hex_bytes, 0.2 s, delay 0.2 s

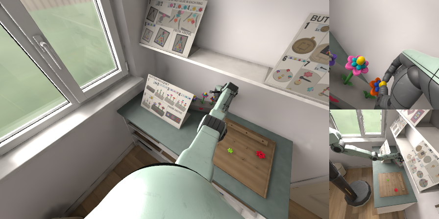R 409 690 704, 3 99 11, 25 -11 96, 3, tips 23 39 128, 24 69 131, 8 54 76, -13 52 67. Base. Camera 1657, 0 77 64, 100 0 0

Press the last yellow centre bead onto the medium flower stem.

8017F5841800800800FFF8008008008027F47F4800800800800800800800800800
